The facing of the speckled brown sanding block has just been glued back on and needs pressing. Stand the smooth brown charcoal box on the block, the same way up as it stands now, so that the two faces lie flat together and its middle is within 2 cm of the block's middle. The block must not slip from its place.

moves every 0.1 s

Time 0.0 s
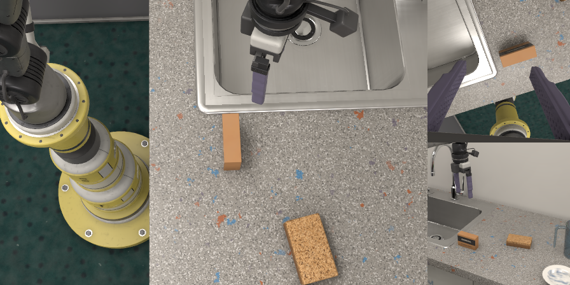C573 R522675328504600493465494407080e447615338

hold
R499503499498502500500
R497506499494506499500
R495511498490511498500
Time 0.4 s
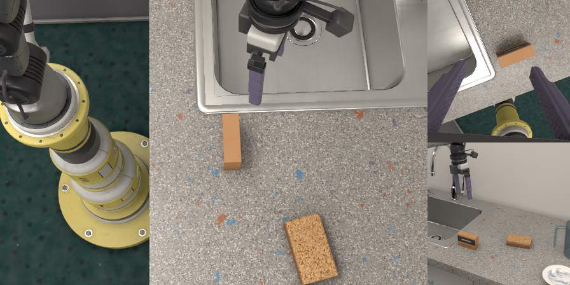C573 R521676328504599486459489409080e446615339

R493515497487515497500
R492519496484518496500
R491521496482520494500
R490523496481521491500
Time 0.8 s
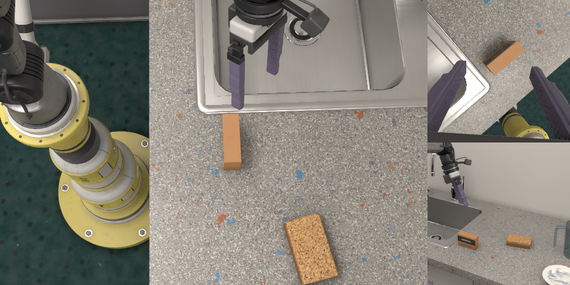C573 R518685326504592461435473429080e444614342

R490524496482522489500
R490525496483522488500
R490525495484522487500
R490526494485521484500
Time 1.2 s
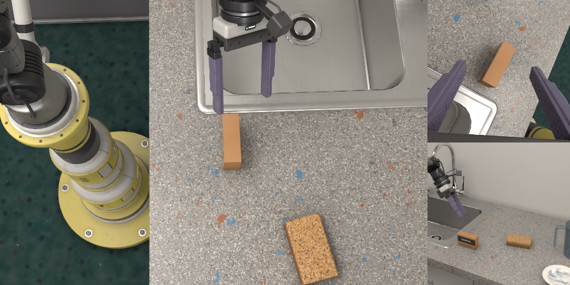C573 R513696324504578438411474462080e445617346

R490527493486521483500
R492525493489519483500
R494523493492516484500
R496519493495513487500
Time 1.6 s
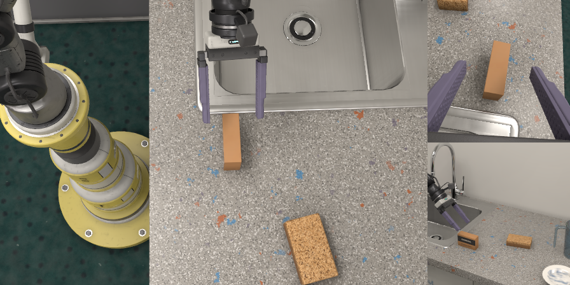C573 R510707321504567426401493489080e451621350

R498514494497509491500
R499508496499505495500
hold
hold
R501501500
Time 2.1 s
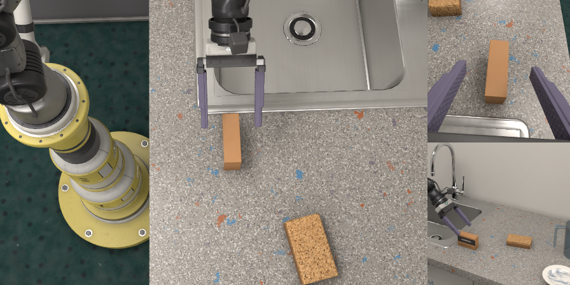C573 R510710319503565424400500495080e453623351

R501507496
R501514491
R500520487
R501524486
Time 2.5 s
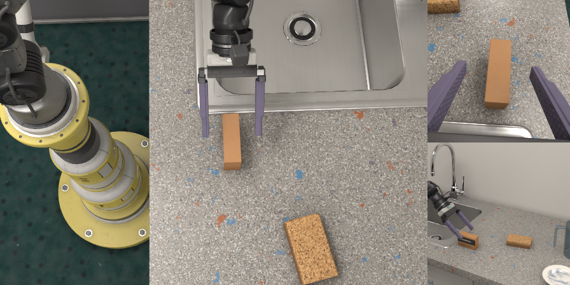C573 R510715316503565424400500495080e456625350

R501523486
R500519488500500499474
R500514492
R501509495
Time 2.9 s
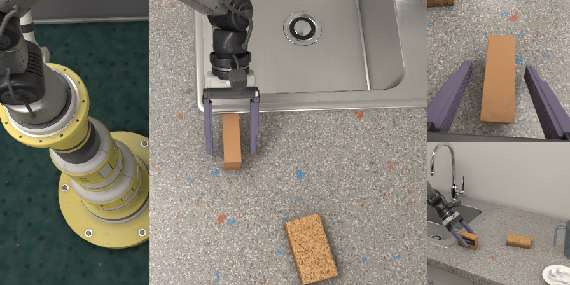C573 R510724311504565424400500495059e461628349

R500504497
R500501499
hold
R500500500500500500473
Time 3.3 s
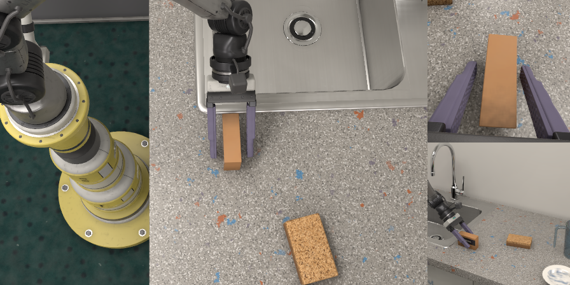C573 R510725310504565424400500495054e461628348

hold
hold
hold
hold
hold
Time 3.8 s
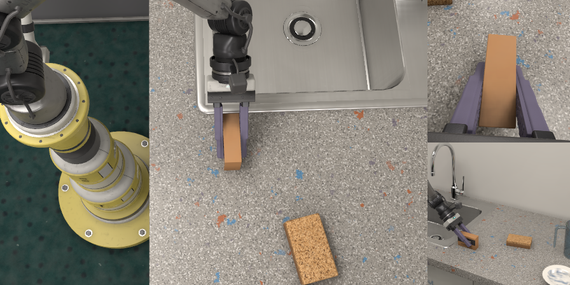C573 R510725310504565424400500495030e461628348

R502490498500499500496
R504480495
R509473488500498500500
R514471480500496500500
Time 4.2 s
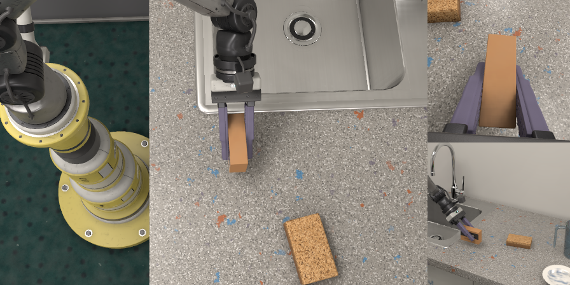C573 R513716306506566425400500493029e458625346

R520475473500496500500
R525481467500496500500
R527488464499495500500
R527493463499495500500
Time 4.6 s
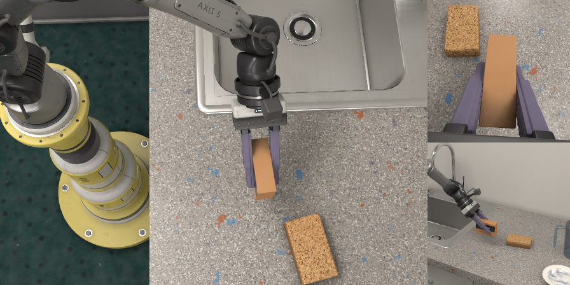C573 R524709292510566425401500486029e458624340

R527497463499495500500
R528500462500495500500
R528502462500495500500
R527504463500495499500
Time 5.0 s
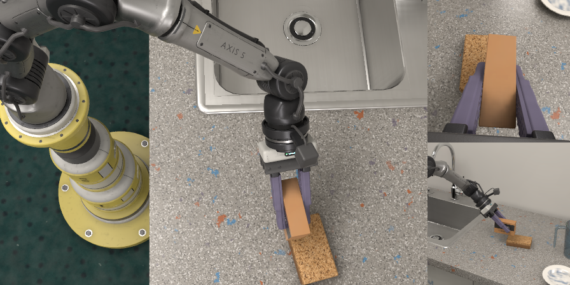C573 R537709275515566426402500479029e465628333

R525506467500495499500
R521507472499496500500
R516506480499497500500
R511505486
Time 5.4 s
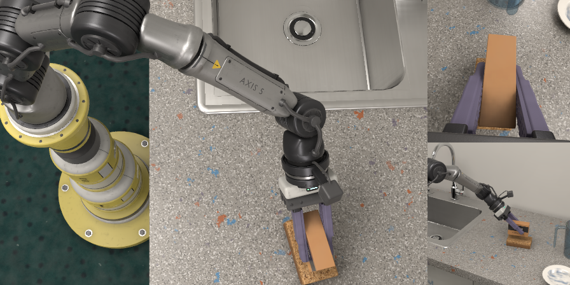C573 R545712264519565427403500474029e472633326

R506502493
R501500498500499500500
hold
hold
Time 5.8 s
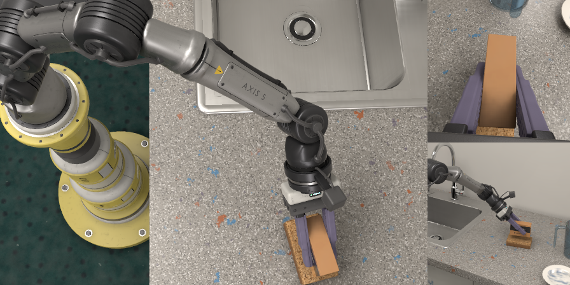C573 R546712263520565427404500473029e473633325

R500503500
R500506500
R500509500
R500510500
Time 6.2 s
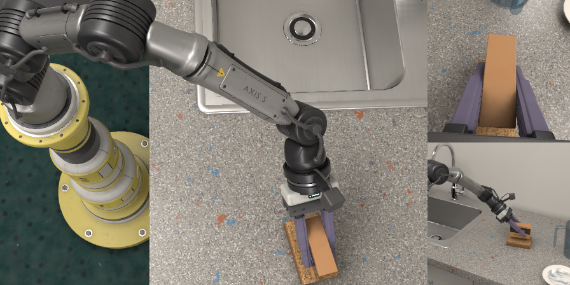C573 R546715263520565427404500473029e474634325

R500509500
R500507500
R500504500
R500502500
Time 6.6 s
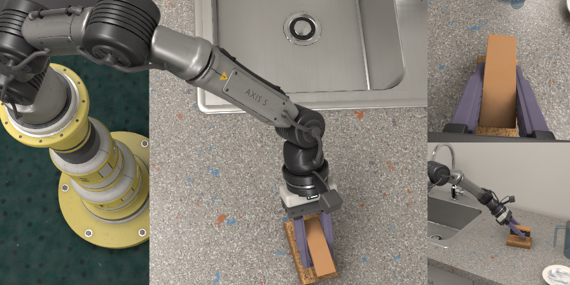C573 R546717263520565427404500473029e475636325

hold
hold
R500501500500500500524
hold
hold
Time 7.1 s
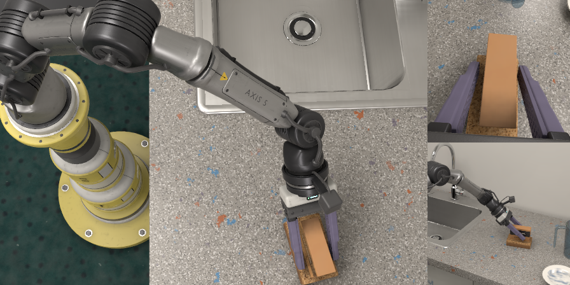C573 R546718263520565427404500473053e475636324

hold
hold
hold
R499495503500500500527
R498488508
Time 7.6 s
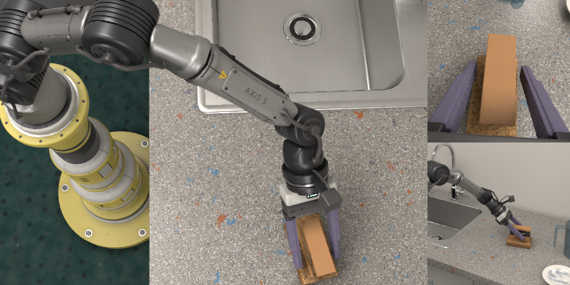C573 R546716264520565427404500473062e474635325

R497479513
R495471518
R494467521
R495467521
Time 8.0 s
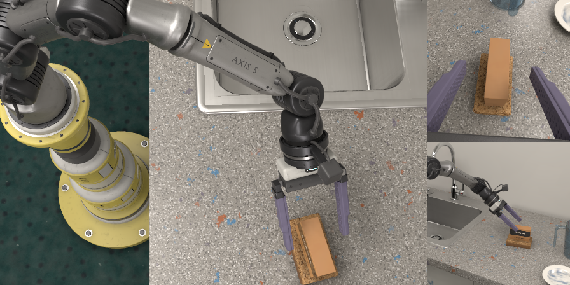C573 R543704272520565427404500473080e468629329

R496470519
R496476515
R497485510
R498494504
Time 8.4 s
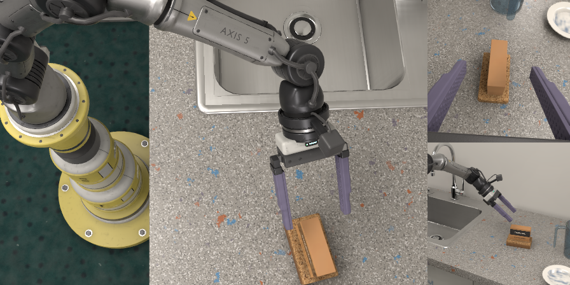C573 R542695278520565427404500473080e463625333

hold
hold
hold
hold
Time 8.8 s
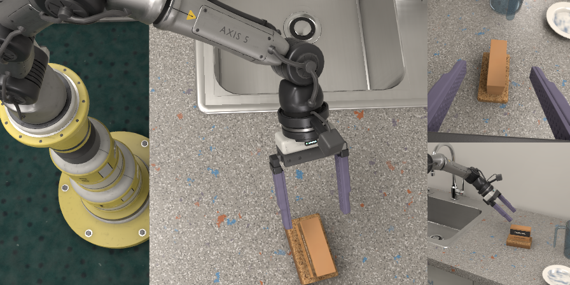C573 R542695278520565427404500473080e463624333

hold
hold
hold
hold
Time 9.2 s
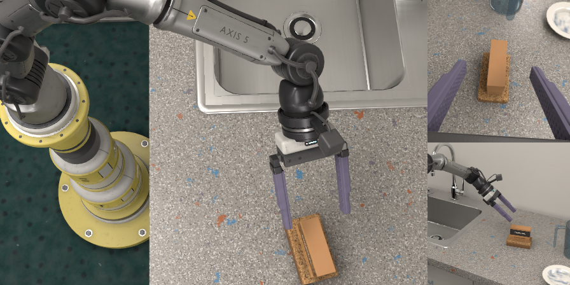C573 R542695278520565427404500473080e463625333

done
